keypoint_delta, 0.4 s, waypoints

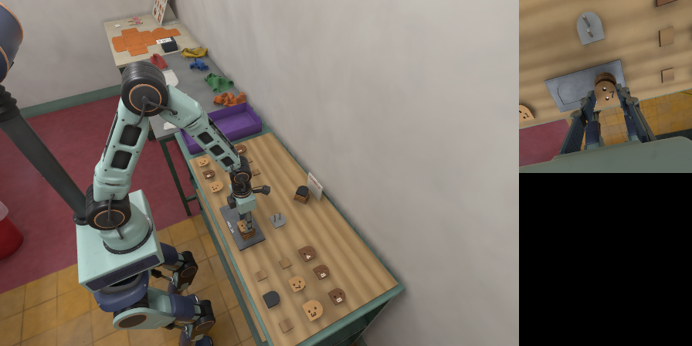R -82 892 585, -1 100 0, 44 0 -90, 46. Base. Camera 995, -2 73 68, 100 3 0

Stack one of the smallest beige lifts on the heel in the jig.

R500515500504501492496500508 B500500500
